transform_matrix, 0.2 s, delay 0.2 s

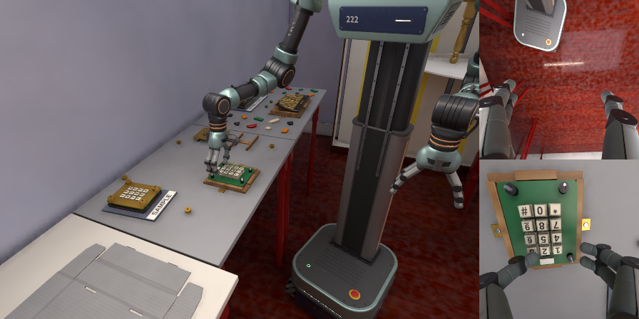R 452 -350 55, 8 3 -100, 95 31 9, 60, tips 0 -39 137, 12 37 138, -12 38 139. L 262 250 116, 0 0 -100, -21 98 0, 126, tips 0 75 145, 12 -74 147, -12 -74 147. Base. Camera 1011 319 621, -60 -60 -53, -68 73 -6
right matrix: -0.309 0.947 0.085 0.452 0.951 0.308 0.026 -0.350 -0.002 0.088 -0.996 0.055; gripper: 0.060; thumb: 0.000 -0.039 0.137; index: 0.012 0.037 0.138; middle: -0.012 0.038 0.139
left matrix: -0.977 -0.212 0.000 0.262 -0.212 0.977 0.003 0.250 -0.001 0.002 -1.000 0.116; gripper: 0.126; thumb: 0.000 0.075 0.145; index: 0.012 -0.074 0.147; middle: -0.012 -0.074 0.147
base: 0.000 0.000 0.000

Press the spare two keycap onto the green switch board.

right matrix: -0.310 0.947 0.085 0.467 0.951 0.309 0.026 -0.345 -0.002 0.088 -0.996 0.039; gripper: 0.061; thumb: 0.000 -0.040 0.138; index: 0.012 0.038 0.138; middle: -0.012 0.039 0.139
left matrix: -0.977 -0.212 -0.002 0.263 -0.212 0.977 0.003 0.250 0.001 0.003 -1.000 0.115
